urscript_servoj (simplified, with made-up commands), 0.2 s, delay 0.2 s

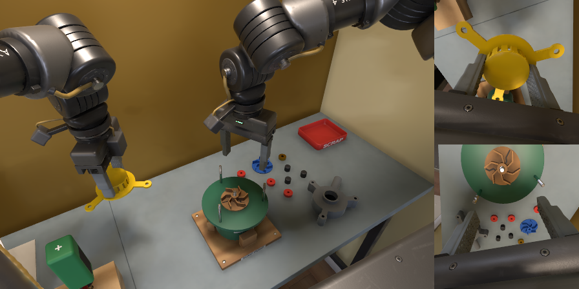R joints 129 -1 -106 96 -69 37 -114, 458 11 1020, 0 0 -100, 84 54 0, 80. L joints 137 30 -130 103 -68 35 40, 517 282 1020, 0 0 -100, 90 -44 0, 55. Torso joints 625. Camera 70 231 1432, 71 -29 -65, -41 -91 -4
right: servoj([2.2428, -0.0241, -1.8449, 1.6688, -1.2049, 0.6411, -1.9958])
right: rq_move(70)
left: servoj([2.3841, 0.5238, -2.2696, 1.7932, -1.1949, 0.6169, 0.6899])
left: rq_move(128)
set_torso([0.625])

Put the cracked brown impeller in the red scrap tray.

right: servoj([2.1500, -0.1011, -1.8333, 1.7062, -1.1621, 0.5293, -1.8976])
left: servoj([2.3840, 0.5223, -2.2690, 1.7923, -1.1949, 0.6175, 0.6906])
left: rq_move(150)
